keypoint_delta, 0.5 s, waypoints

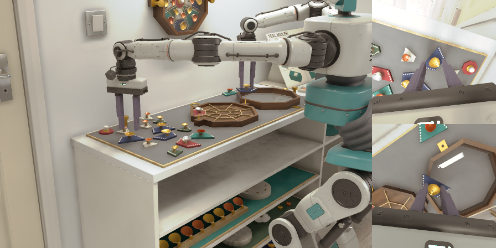R 263 457 1878, 0 100 0, 99 0 15, 34. L -198 486 1419, 1 100 0, -94 0 33, 45. Base. Camera 550, 0 32 95, 100 1 0

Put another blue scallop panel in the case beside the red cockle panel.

R453501378508501528492501474 L500504501498499500498500500 B500500500
